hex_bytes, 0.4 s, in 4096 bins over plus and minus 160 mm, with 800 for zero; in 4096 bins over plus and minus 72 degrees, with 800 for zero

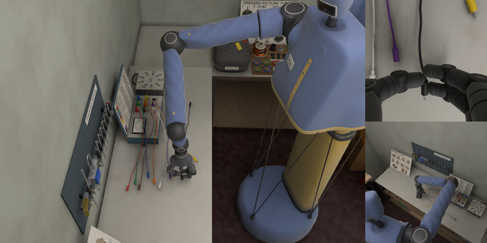R -31 1652 1006, 1 100 -2, 100 -1 2, 0, tips 0 -14 159, 15 4 160, -15 12 161. Base. Camera 2503, -1 77 64, 100 2 0

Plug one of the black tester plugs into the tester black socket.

7FA7E14D676B6D7A3AFFB800800800800800800800800800800800800
